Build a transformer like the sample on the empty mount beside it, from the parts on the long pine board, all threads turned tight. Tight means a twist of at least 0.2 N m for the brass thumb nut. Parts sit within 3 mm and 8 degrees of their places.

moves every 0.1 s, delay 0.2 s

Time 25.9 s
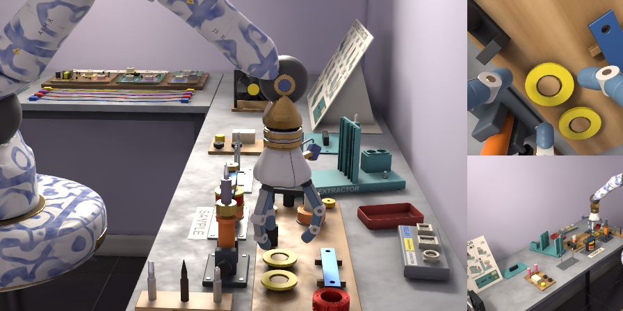C518 R514612498500600500537500407066t500459647i535521647m465521647e448501502

hold
hold
R500500500
R501503500
R501507499501500500500
R501509499
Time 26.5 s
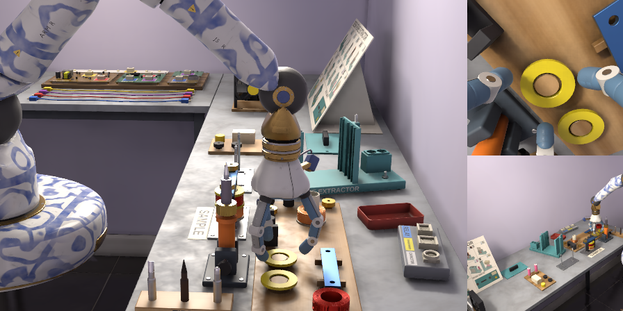C518 R514614497500600500537499407066t500459647i535521647m465521647e449502502

R501510499
R500508500t500505500i496497500m504497500
R500505500
R500503500t500505500i495497500m504497500
Rt500505500i495497500m505498500
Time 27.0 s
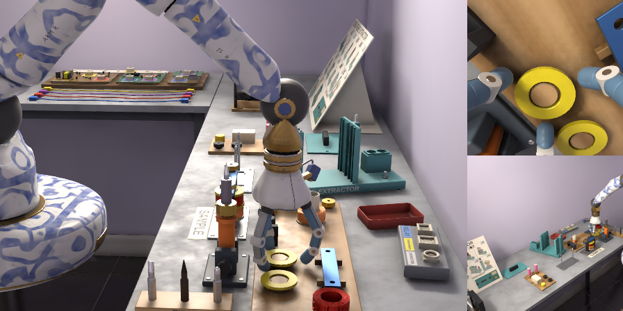C518 R514618497500600500537500407062t500462647i534519647m466520647e451504501

Rt500505500i495498500m505498500
Rt500501500i499500500m505498500
Rt500503499i496498499m503498499
Rt500508498i490493497m509494497
Rt500513496i483490494m515491494
Rt500514496i482489493m516490494
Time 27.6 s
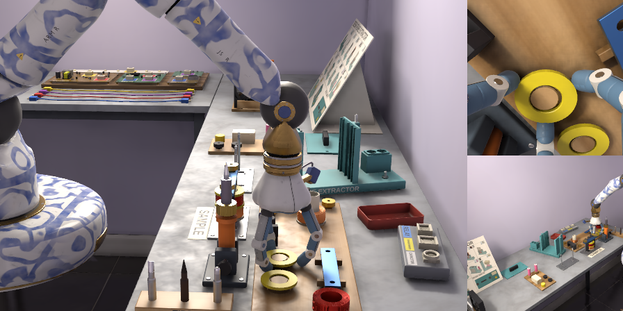C518 R514619497500600500537500407052t500467647i530517647m471517647e451504501

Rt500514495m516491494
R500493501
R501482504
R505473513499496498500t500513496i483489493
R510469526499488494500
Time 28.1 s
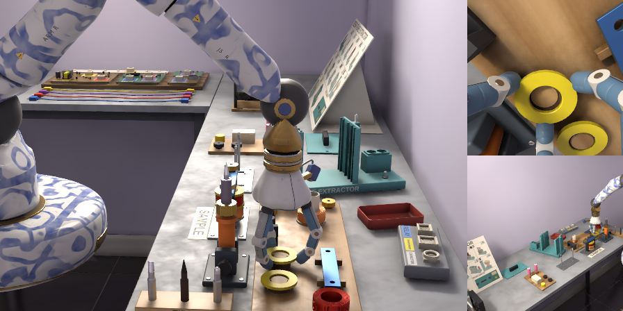C518 R514615497500600500537500407050t500468646i529517647m472516646e450503502

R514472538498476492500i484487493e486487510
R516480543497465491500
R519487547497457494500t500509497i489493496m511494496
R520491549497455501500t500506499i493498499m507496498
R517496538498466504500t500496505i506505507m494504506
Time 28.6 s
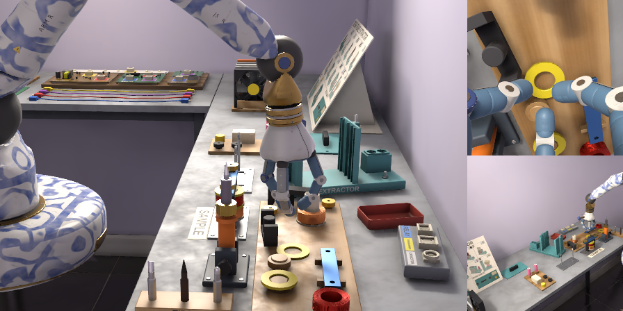C518 R522602518513599500578489438016t500481642i513506640m487508641e445498507

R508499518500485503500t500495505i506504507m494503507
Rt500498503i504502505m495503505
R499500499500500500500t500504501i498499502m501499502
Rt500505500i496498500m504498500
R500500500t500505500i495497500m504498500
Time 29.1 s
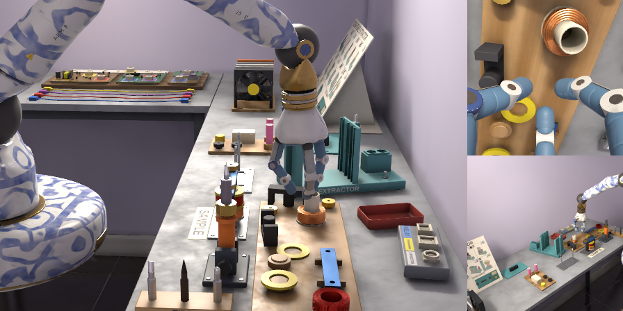C518 R526601528509600501593492465022t500480646i515509647m484509647e451502509

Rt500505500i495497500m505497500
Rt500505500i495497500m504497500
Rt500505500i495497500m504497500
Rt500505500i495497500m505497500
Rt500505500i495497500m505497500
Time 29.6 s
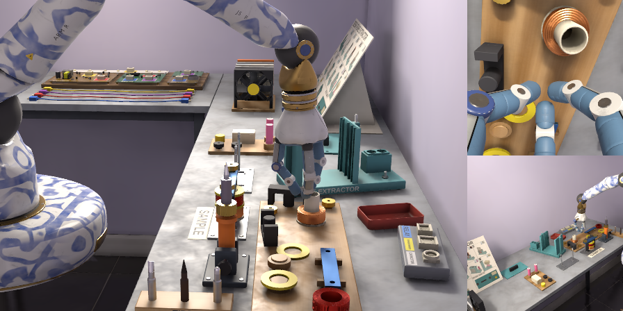C518 R526601528509600501593492465007t500488647i509505647m490506647e451502509

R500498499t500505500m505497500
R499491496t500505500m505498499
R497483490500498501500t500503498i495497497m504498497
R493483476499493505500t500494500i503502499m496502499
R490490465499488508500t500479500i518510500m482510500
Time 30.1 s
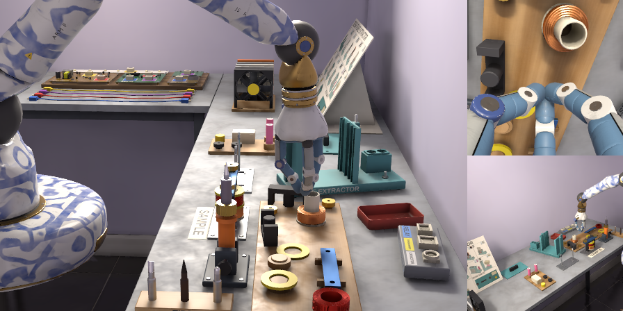C518 R526598526508600501594493466000t500492648i506504648m493504648e449501508

R489506464499485506500t500469500i528516499m473516500
R490521469500485503500t500474499i526515499m476514499
R493533479500491501500
R496540487500496500500m493504499
R498533494
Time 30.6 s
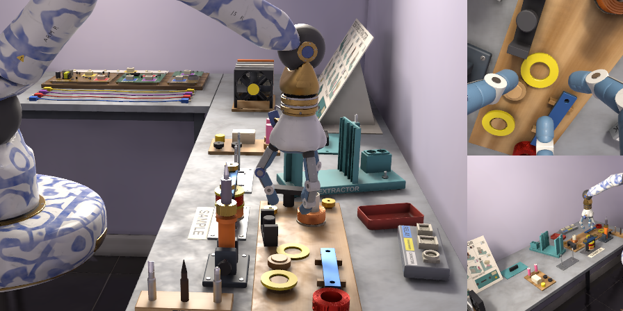C518 R521604509500600500599500489061t500461647i533519647m467519647e449503499

R499522499
R499511500
R500503500
R500500500
hold
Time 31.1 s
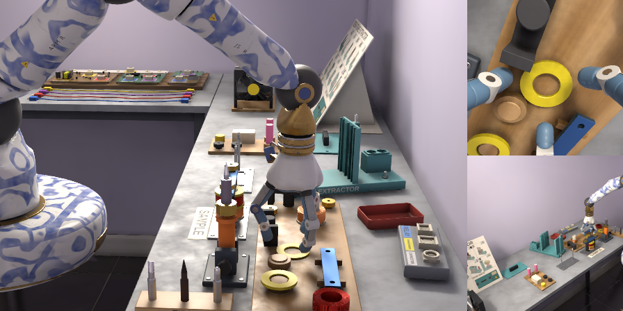C518 R520615508500600500599500490066t500459647i536520647m465520646e453507498

hold
R500502499
R501504499
R501505499
R501505499
R500505499
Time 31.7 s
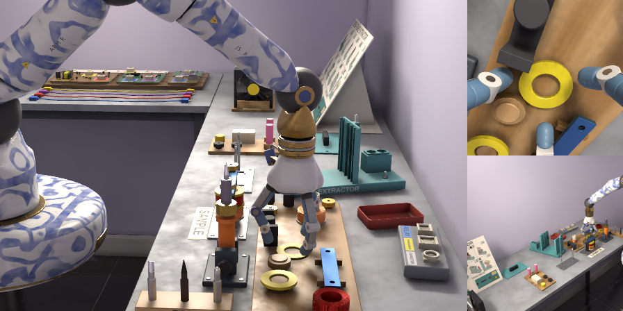C518 R521616508500600500599500490066t500459647i536520647m465520646e453508498

R500506500
R500505500499500500500
R500504500
R500503500500500500500
R500503500
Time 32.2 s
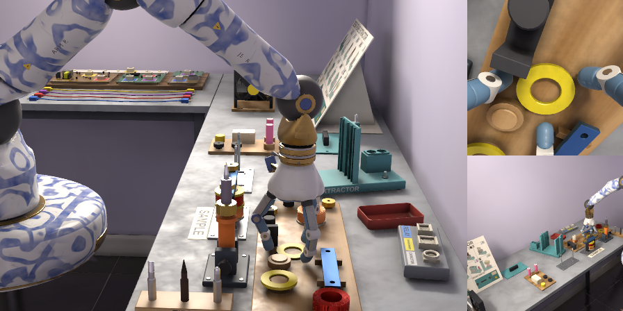C518 R521619507500600499599500490066t500459647i536520647m465520646e455509498

R500504500
R500500500
hold
hold
hold
hold
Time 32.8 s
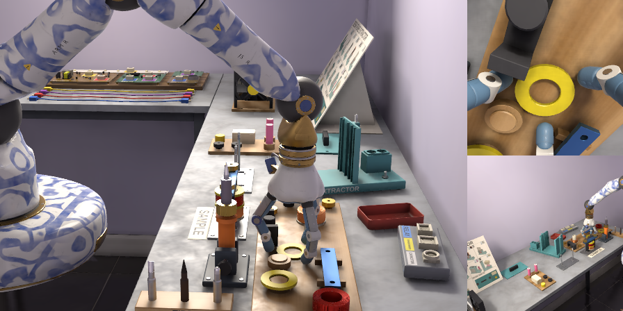C518 R521619507500600500599500490066t500459647i536520646m464520646e455509498

hold
Rt500504500i497499500m503499500
Rt500505500i496498500m504498500
Rt500505500
Rt500505500i496498500m504498500
Rt500505500i496498500m504498500
Rt500505500i496498500m504498500
Rt500505500i496498500m504498500
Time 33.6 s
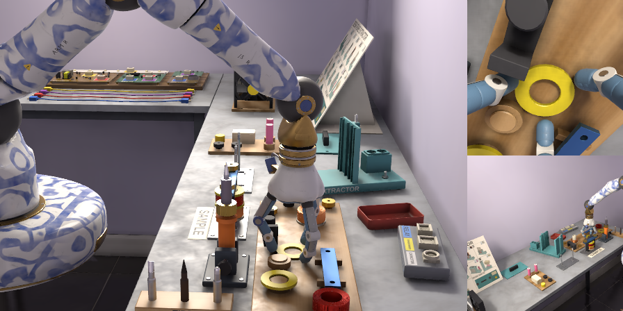C518 R521619507500600500599500490054t500467647i532518646m469518646e455509498

Rt500505500i496498500m504498500
Rt500499500i501500500m504498500
Rt500503499i497497499m503498499
Rt500506498i493495498m506496498
Ri492496498
Rt500506498
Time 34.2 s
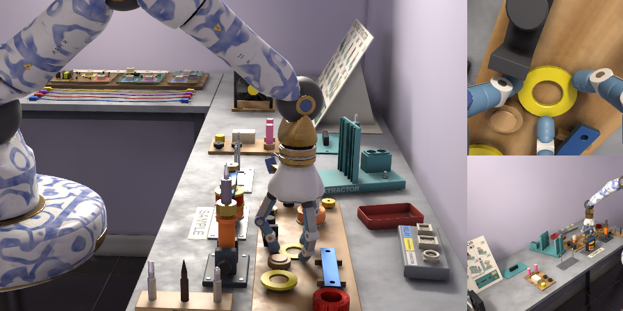C518 R521619507500600500599500490048t500470647i530517646m473516646e455509498

Rt500504499i494497499m506497499
Rt500504499i493496498m507496498
Rt500505499i492496498m508496498
Rt500506498i491495497m509495497
R500497500
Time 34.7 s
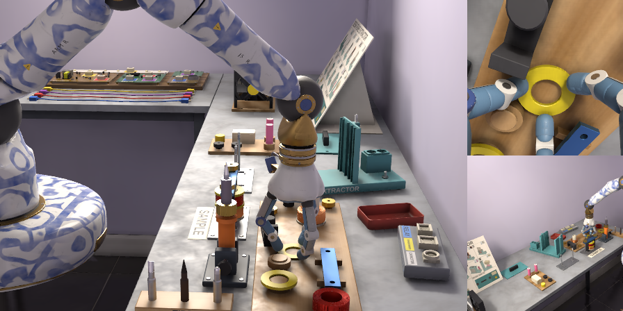C518 R521619507500600500599500490040t500474645i526515646m475514646e455509498

R500484500
R501467503
R503453510
R507450521500498499500
R512463538500495498500
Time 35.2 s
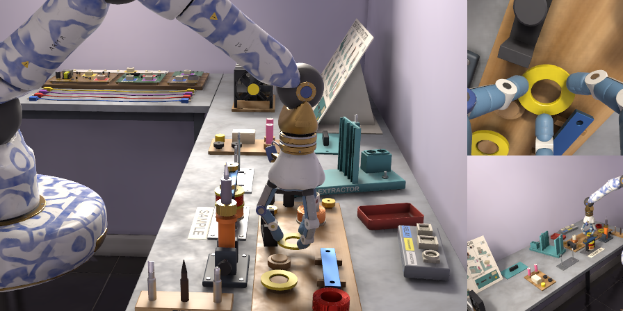C518 R521609508500600500599500490040t500474646i526515646m475513646e450504500

R516482552500493499500
R518500558500492501500
R516512553500493502500
R511518538500496501500
R506516520500499500500
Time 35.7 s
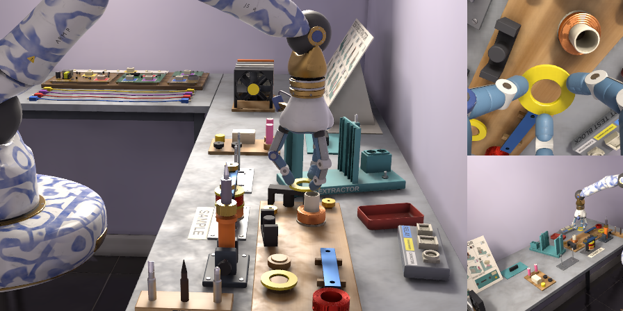C518 R528597533501600500600499501040t500475646i526515646m475513646e456508512

R503509508
hold
hold
hold
hold
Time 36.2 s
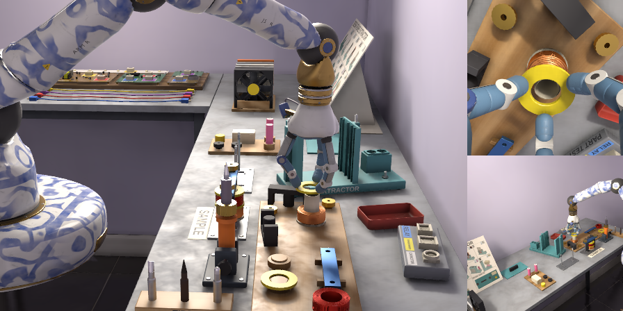C518 R531603541500600500600500503040t500475646i526515646m475513646e459511515

R501503499
R502505498
R502505498
R501504499
R500505500
R500506501
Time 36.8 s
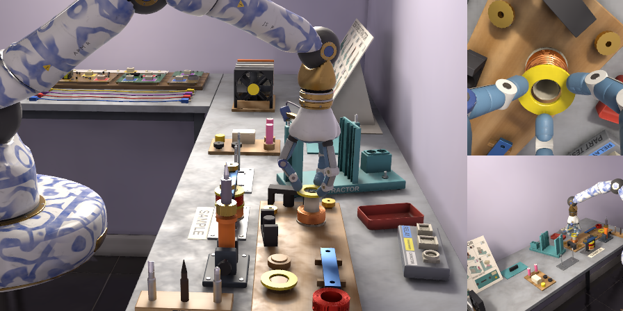C518 R532605541500600500600500503040t500475646i526515646m475513646e460513515

R500508500
R500511500
R499512500
R499511500
R500508499t500501499i495497498m505498498
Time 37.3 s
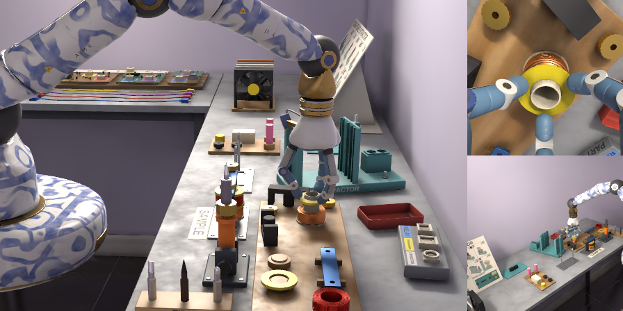C518 R532609541500600500600500503040t500475646i526515646m475513646e462514515

R500506500t500492500i503502500m497503500
R500503500t500486501i508505501m491506501
Rt500487501i509506501m489507501
hold
Rm496502500
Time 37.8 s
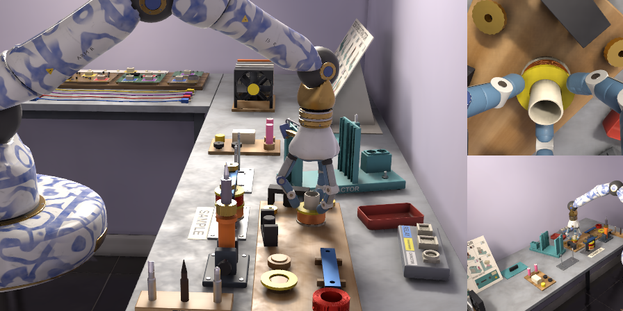C518 R532613541500600500600500503053t500465646i530517646m471517646e463516515

R499497499i501500500m499501500
R498486498
R495475496500497500500t500502500i498499500m502499500e491488492
R486472489500483500500t500508500i493496500m507496500
R478476482501467501500t500512500i490494500m510494500
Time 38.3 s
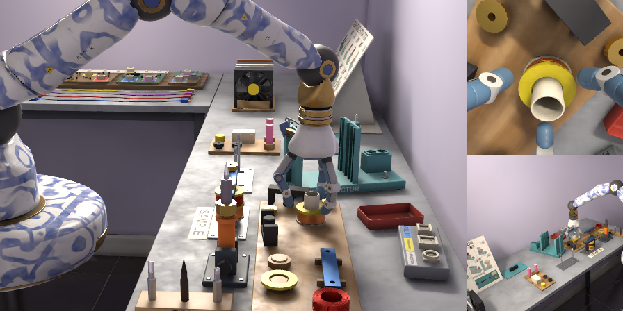C518 R531609540500600500600500503064t500460646i535520646m465520647e460513513

R474487479501457501500t500512500i490494500m510494500
R473498478501452500500t500511500i490494500m510494500
R473505478501452500500t500502499i498499499m503498499
R474508479500457501500t500505499i493496498m507496498
R480514484500473501500t500503500i497499500m503498500
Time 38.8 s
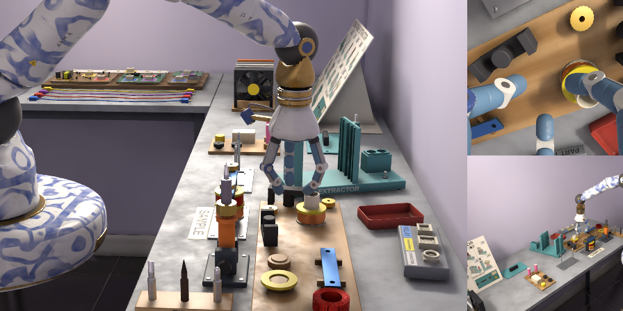C518 R518602530501600500574499568035t500476646i523513646m477513647e449502501

R487517490500489501500t500502500i498499500m502499500
R494511495t500504499i495497499m506497498
R498503499t500499501i501501501m499501501
Rt500502499i498499499m503498499
Rt500499501i501501501m498501501
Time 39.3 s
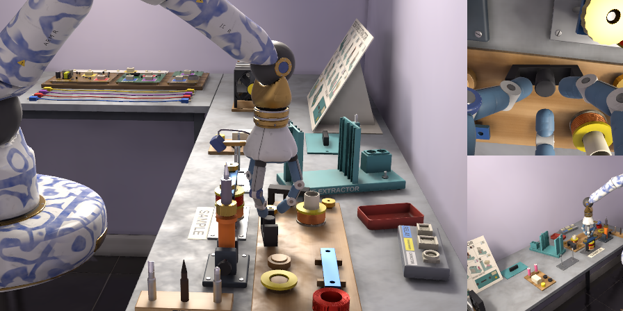C518 R511608523500600500546500589025t500479645i518510645m483510645e447502497

R500500500t500502499i498498499m502499499
R502504500t500505498i493496497m507496497
R503508500t500499501i501500501m499501501
R502510500t500501500i498499500m502499500
R501510500t500499502i502501503m498501503
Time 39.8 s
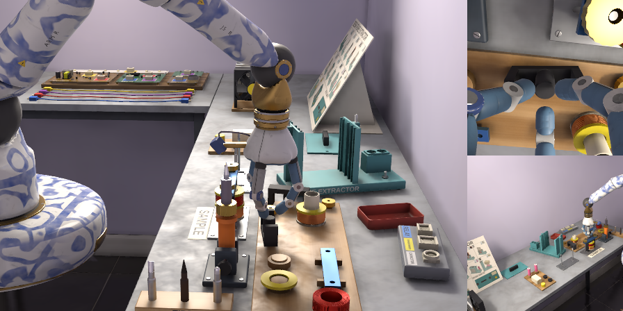C518 R511610524500600500546500589018t500482645i515508644m486508644e448503497

R500508500t500503501i498499501m502499501
R500505500500501499500t500503501i502501501m502499501
Rt500499500m504497500
Rt500501500i499500500m501499500
Rt500508497i491495497m508495496
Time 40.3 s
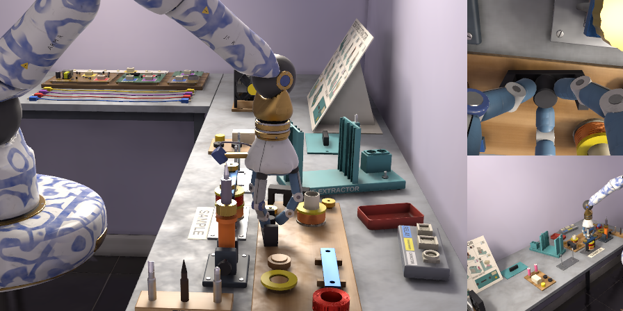C518 R511613523500600500547500588020t500482647i516509646m486509647e450504497

Rt500514494i484491492m515491491
Rt500517491i479489487m520489486
Rm519489487
R500499501i481489488
R499490507t500515492
R497481515500500499500t500510495i487491493m513493493
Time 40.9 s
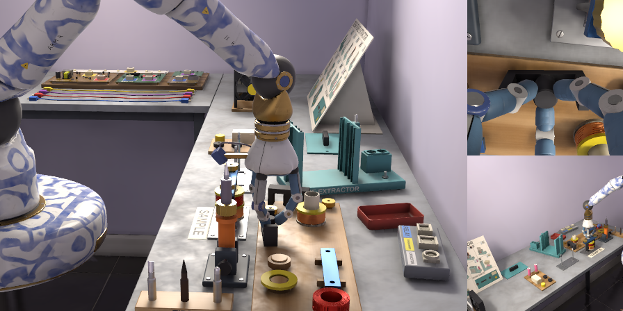C518 R511613524500600500547500588016t500484646i514509646m487507646e450504497

R494476529501500494500
R492474542502501487500t500512494i486491492m514493492
R489476549505502480500t500514493i483490490m516492491
R488479551509502477500t500515492i481489488m518491489
R488481552510502482500t500516492i480488488
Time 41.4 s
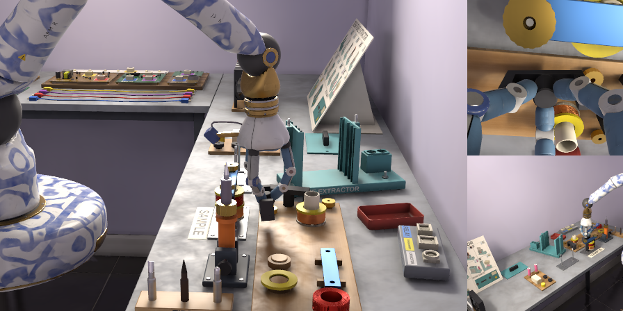C518 R509603539514599503547491588017t500483646i515508646m487507646e438493506

R489482554509502489500m518490489
R491483555507502499500e497498514
R492483555503502508500e514507510
R494483555497502517500
R493483557492502523500
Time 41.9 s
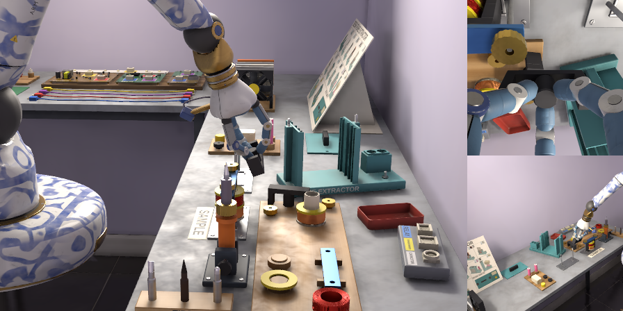C518 R503592569534593515548469582016t500484646i515508646m487507646e432489517

R493487555490502521500
R493491550491501516500
R494499537495501508500
R496505523
R498503509500500500500
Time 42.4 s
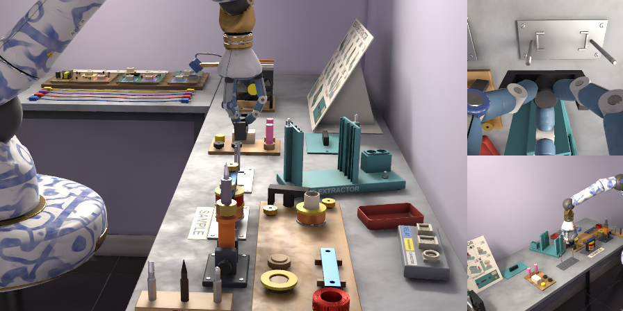C518 R498586598501600501556499583016t500484646i515509646m487507646e450505535

R500500502
R500499500
hold
R500501500501500500500i480487487m518491489
R500514499502499500500
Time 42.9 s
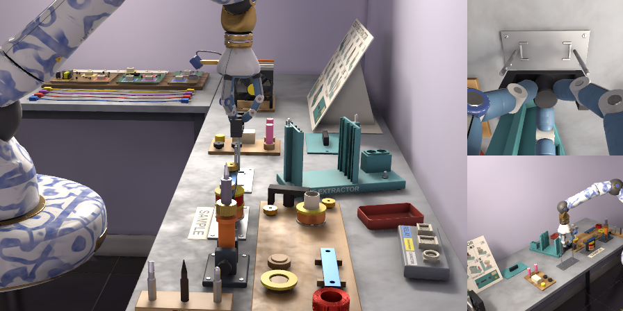C518 R498588602500600500556500583016t500484646i515509646m487507646e451506537

R499528498503499500500
R500538498502499500500
R500542499
R500538500
R499529500
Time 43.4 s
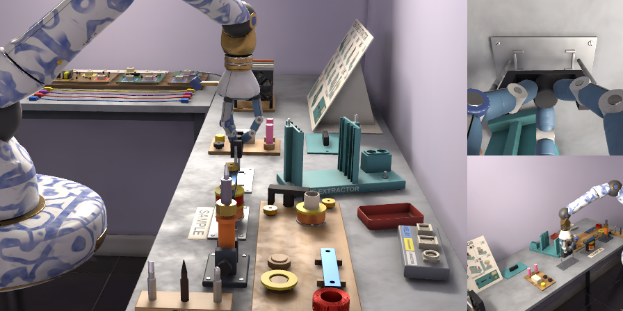C518 R498604601500600503555498583016t500484646i515508646m487507646e455510537

R499515499
hold
R500499500
hold
hold
R500500500
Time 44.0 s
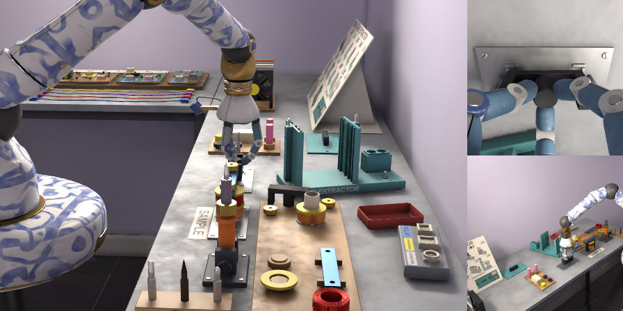C518 R498612601500600503555498583016t500484646i515508646m487507646e457513539

R500503500500501500500
R500505500m518492490
R500505500e504504498
R500503500
hold
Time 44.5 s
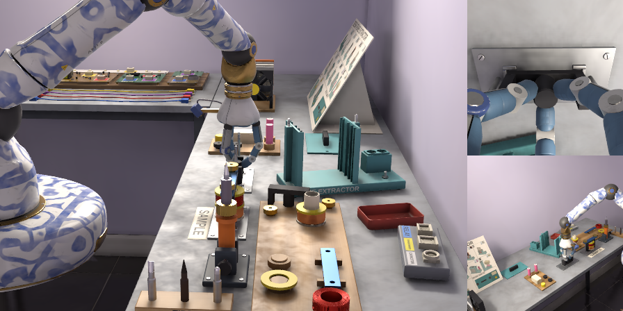C518 R498614602500600503556498583016t500484646i515508646m487508646e458514539

hold
R500500499t500511495i484489491m514494493
Rt500504498i494496497m505498498
Rt500499500i501500500m499500500
Rt500499500i501501500m499501500
Rt500498500i501501500m499501500
Rt500498500i502501500m499501500
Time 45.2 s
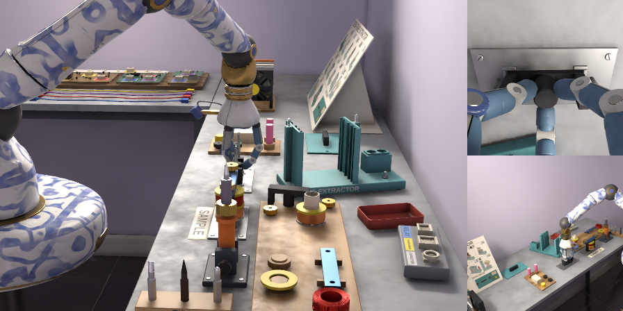C518 R498615601500600503556498583019t500482646i516509646m486509647e458515538

Rt500498500m499501500
Ri503501500m499501499
R500498500
R500487500
R500472500m499500500
R500456500i499500500m498501501
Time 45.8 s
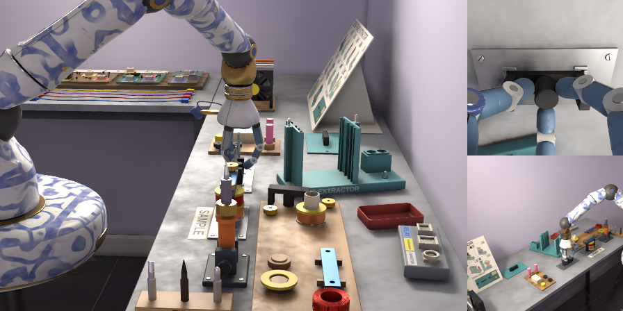C518 R498614601500600503556498583024t500480646i519510646m484510646e458514538

R501446499t500497500i501501500m496502501
R504444493t500492500i505503500m492504500
R508448485501500499500m493503500
R517464469504501492500
R524482454508501484500
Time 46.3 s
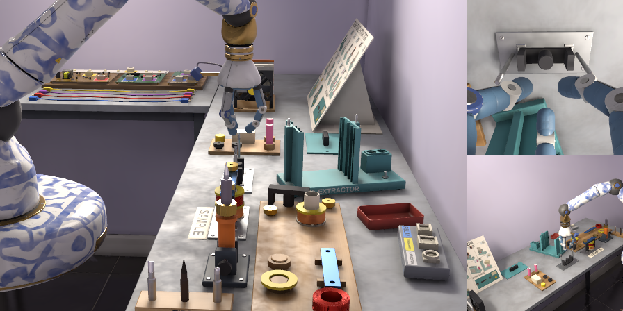C518 R499587599501600503556497583033t500475646i521512646m479512646e450503533

R526498447509502479500
R526510446508503479500
R527516447503503487500
R529518448497503497500e510506481
R531520450492503511500
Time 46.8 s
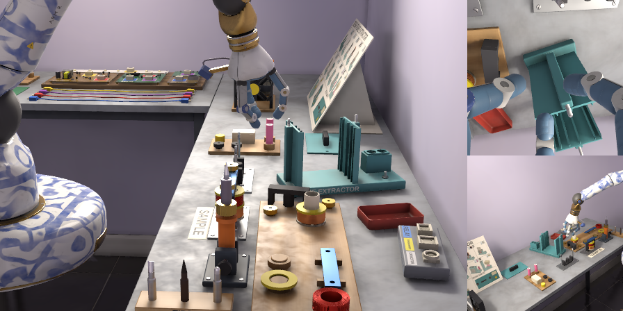C518 R513583574531594516553469579040t500472646i524513646m476514646e436491516

R531521452490503522500
R529525455492502523500
R524528460494501518500
R515527472496501509500
R508523486
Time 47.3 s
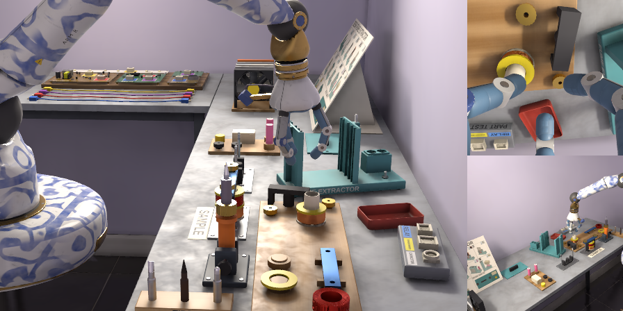C518 R529596547505600502561495579040t500472646i524513646m476514646e459511509

R503512494500500500500
R501503499500500500500
hold
hold
R499504500
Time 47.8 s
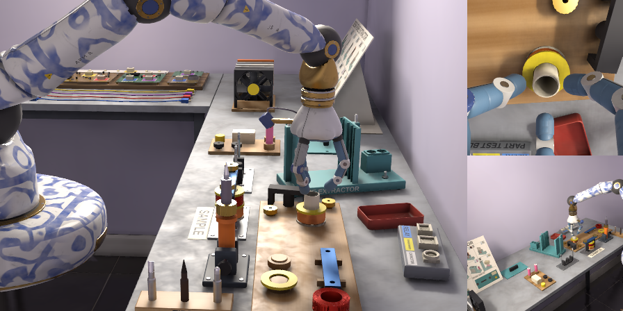C518 R532604541500600500562500578040t500472646i524513646m476514646e462515508

R499508500
R500513500
R500515500t500502500i498499500m502499500
R500511500t500504500i496498500m504498500
R500506500t500504500
